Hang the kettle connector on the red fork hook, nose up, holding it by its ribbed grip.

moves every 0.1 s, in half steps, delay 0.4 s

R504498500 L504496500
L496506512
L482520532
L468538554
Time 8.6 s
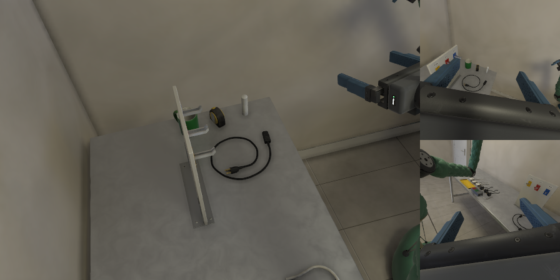C548 R640660521454517413416459536110e730756586 L560609391457527586589500545110e588710298

L456550568
L452560578
L452564582
L458564580
L460566580496500500500
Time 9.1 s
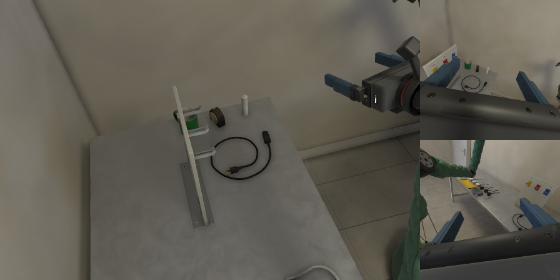C548 R640660521454517413416459536110e730756586 L554615398457527586589500545110e587712299

L462570582488502498500e492486504
L464572580476504494495e486450496
L468574576468506490500e478432500
L472570564468504490500e466456530
L476568562468504490493e452490562
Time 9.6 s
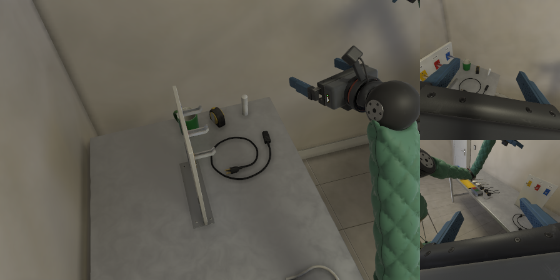C548 R640660521454517413416459536110e730756586 L543631417457528586589500545110e587718302

L476574568466506490500e442504588
L476578572464506490493
L478582572462506490500
L482584574462506488493
L484584572462506488500
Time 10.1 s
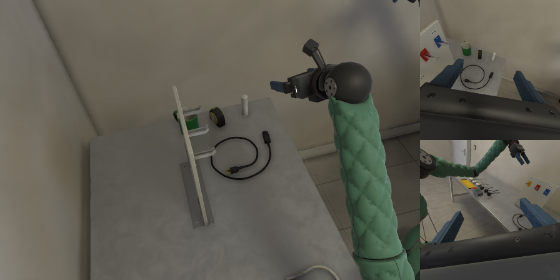C548 R640660521454517413416459536110e730756586 L534650436463552577591504541098e580708307

L486586570462506488493
L488586568462506490500
L490586566464506490493
L492588564464506490500e472488582
L494588560464504490493e474464564
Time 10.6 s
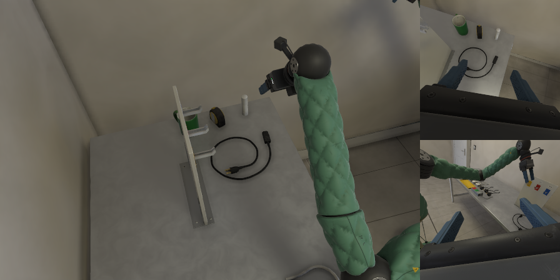C548 R640660521454517413416459536110e730756586 L527675457475580555594507533077e568709330

L496588558464504490500e474446560
L498590556464506490493e476450566
L500592552464506490500e478456574
L502594550464506488500e480454580
L504596546464506488500e482450584
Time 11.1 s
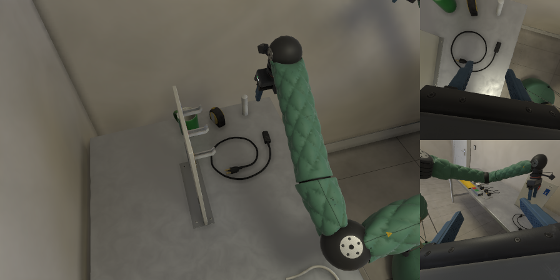C548 R640660521454517413416459536110e730756586 L524699473486595526596507526063e560707350

L506598542464506490500e484444590
L506598534464506490500e490464592
L506598526466506490500e494470594
L508602516466506490500e498474592
Re496506498 L508590506472504492500e500478582
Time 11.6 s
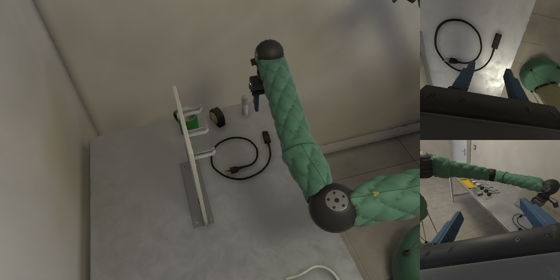C548 R640660521454517413416459536110e730755586 L524725487497600494598504518056e555693367

L506568500482504496500e502488556
Re494506498 L502540496e502502534
L502514496500500500500
hold
hold
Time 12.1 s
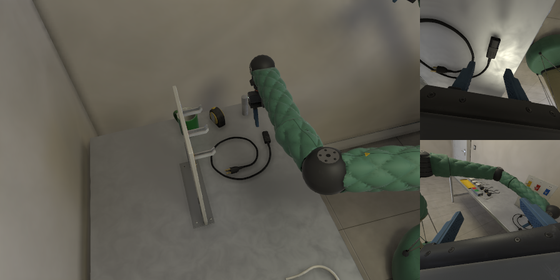C548 R640660521454517413416459536110e731755585 L525748491504594467599500513056e553683386

hold
L502498500
hold
L504494500
hold
hold
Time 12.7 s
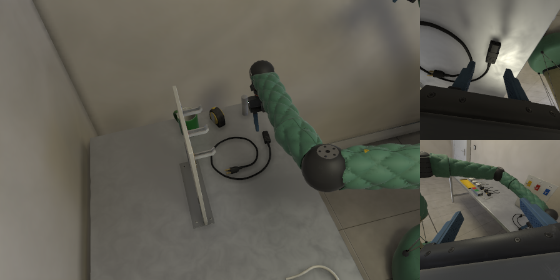C548 R640660521454517413416459536110e730755586 L525754491504593465599500512056e553683388

hold
L504514494
L504530490500500500495
L504540488
L504538490500502500493
L504532492
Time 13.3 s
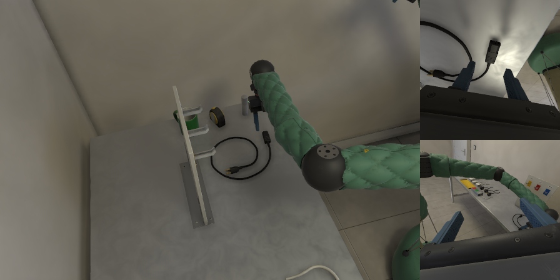C548 R640660521454517413416459536110e730755586 L525754491504593465599500513056e553682388

L504526492
L502518496
L502512498
L502504498
hold
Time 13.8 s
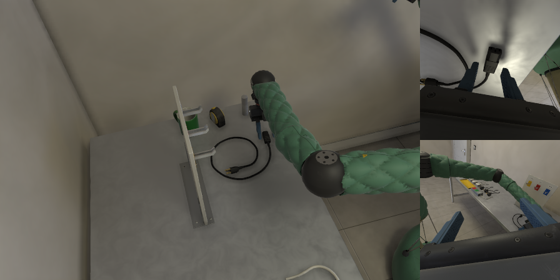C548 R640660521454517413416459536110e730755586 L526764488504593464599500512044e553687387

L502496500500500500460
L502496500500500500460
L502496500500500500460
L502496498500500500477
hold
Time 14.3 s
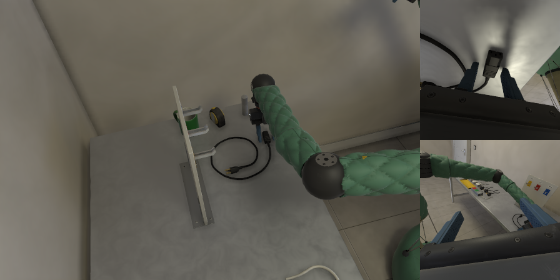C548 R640660521454517413416459536110e730755586 L526766488504593464599500512044e554688386

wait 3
L502498500
hold
hold
L502470498502498502500
L500444494504494506500
L498426490510488514500
L498434484514482520500
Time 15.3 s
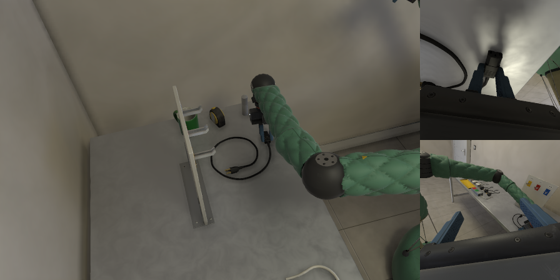C548 R640660521454517413416459536110e730755586 L526766488504593464599500512022e554688387

L496436482516478524500
L492436480518476526500e500472458
L492440480518476526500
L492440478518476526500
L490440474518476526500
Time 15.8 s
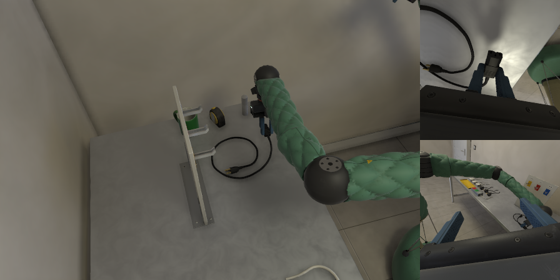C548 R640660521454517413416459536110e730755586 L525753486497596472597509522022e553683379

L490442472518476526500
L490444472516476526500
L488444472516476526500
L488444472516476526500
L488446470518476526500
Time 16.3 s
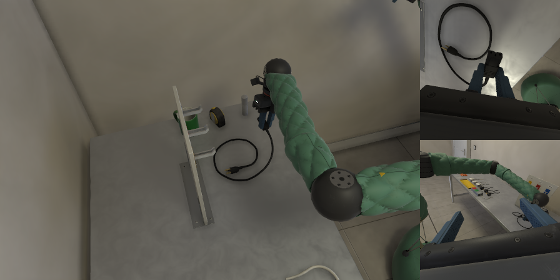C548 R640660521454517413416459536110e730756586 L522738480479597485586525544022e554676365

L486448468518478526500
L484448466518478526500
L484448468516476526500
L484448468516476526500e508492472
L482448468516476526500e508492472
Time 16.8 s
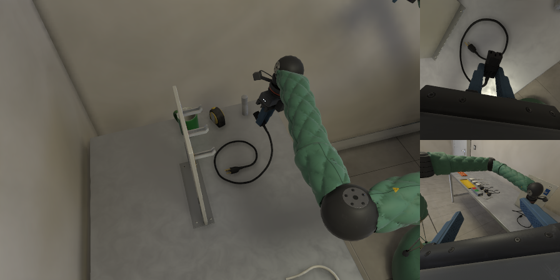C548 R640660521454517413416459536110e730756586 L518725472460591494567534566022e557673351

L482450464518476526500e508498476
L482450466518476526500e508498476
L480450464516476528500
L478450466516478528500
L478452466518476526500
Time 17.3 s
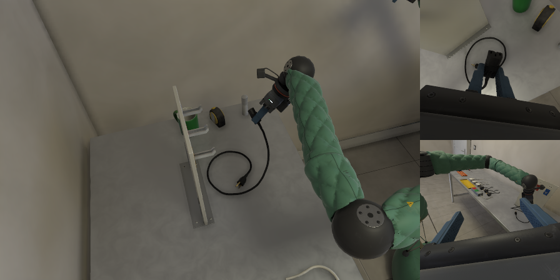C548 R640660521454517413416459536110e730756586 L513713464441581497544535583022e560671341

L476454466518476526500
L476454466516476526500
L474456466516478526500
L472456464518478528500
L468458466518476528500
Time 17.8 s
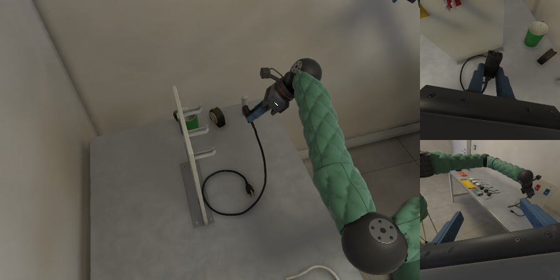C548 R640660521454517413416459536110e730756586 L507701455425566495518527595022e563670333

L466458468516476526500
L462458470516476526500e496498508
L462462472516478524500e496496508
L464468478512484518500
L468478484506490512500
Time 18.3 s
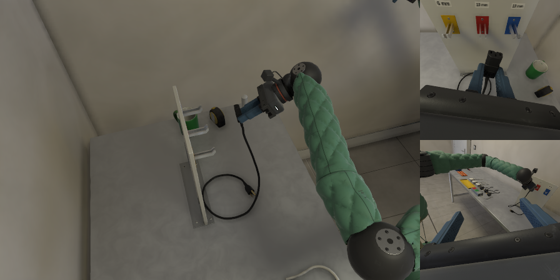C548 R640660520454517413416459536110e730756586 L499691446413548487492513599022e565671328

L480486492
hold
hold
hold
hold
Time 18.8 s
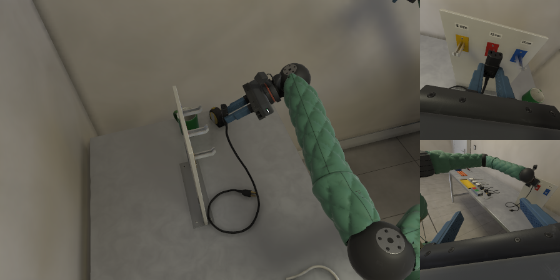C548 R640660521454517413416459536110e730756586 L489684440409536479477500597022e565671328

hold
L506496502
hold
hold
hold
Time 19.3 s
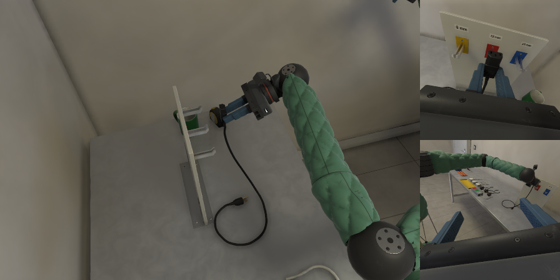C548 R640660521454517413416459536110e730756586 L488684440409536479477500597022e565671328

L484496498
L464500496
L452502494
L454500492
L460496492
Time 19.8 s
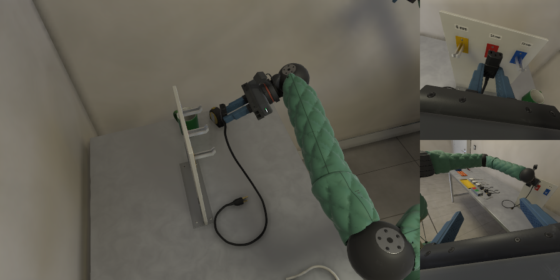C548 R640660521454517413416459536110e730756586 L488684440409536479477500597022e565671328

L466494490
L468494492
L468496492
L472502494
L478508494
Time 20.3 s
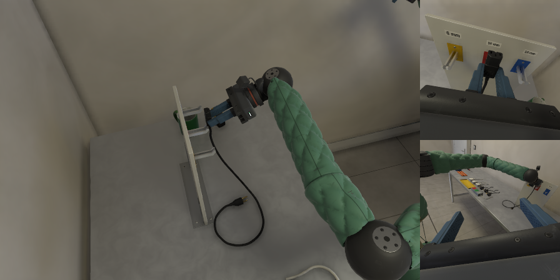C548 R640660521454517413416459536110e730756586 L476685438409536479477500597022e564672329

L488512496
L496514498e494504514
L502512498e496498510
L502508500e494502514
hold
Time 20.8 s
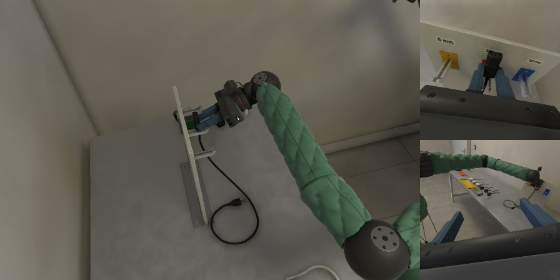C548 R640660521454517413416459536110e730756586 L468687437409536479477500597022e564672330

hold
hold
hold
L504496500500500500532
hold
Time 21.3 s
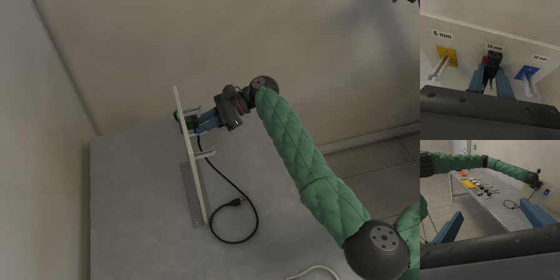C548 R640660521454517413416459536110e730756586 L468690436409536479477500597022e564673330

hold
hold
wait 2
L506494500500500502505
L524488504
L546480510500500500518
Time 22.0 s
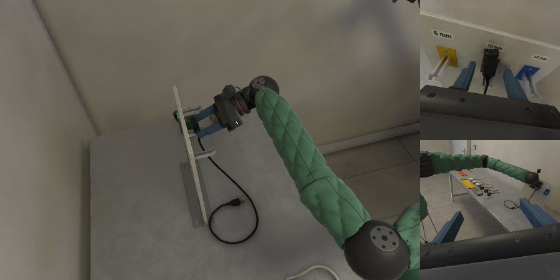C548 R640660521454517413416459536110e730756586 L468690436409536479477500597054e564673330

L570468518
L586462520500500500510
L596460524
L594460522e494484518
L578466520
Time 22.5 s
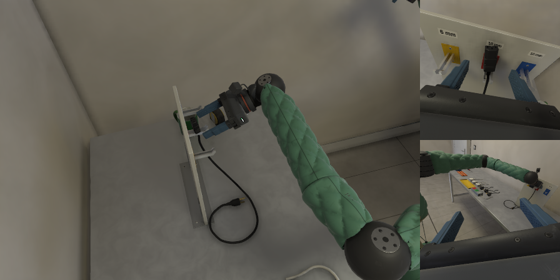C548 R640660521454517413416459536110e730756586 L474688438409536479477500597077e564673329

L558474514
L532486506
hold
L504496500
hold
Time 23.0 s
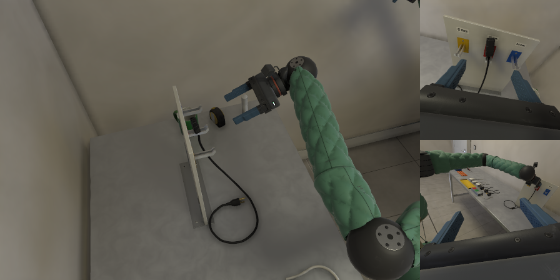C548 R640660521454517413416459536110e730756586 L495680443409536479478500597088e565669329

hold
hold
hold
hold
hold
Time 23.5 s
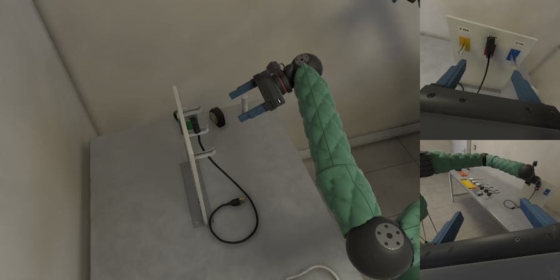C548 R640660521454517413416459536110e730756586 L497679443409536479477500597088e564669330

hold
hold
hold
hold
hold
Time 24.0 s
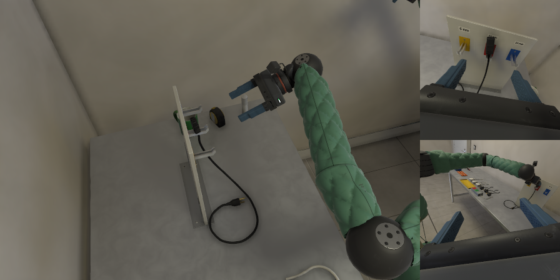C548 R640660521454517413416459536110e730756586 L497679443409536479477500597088e564669330

done
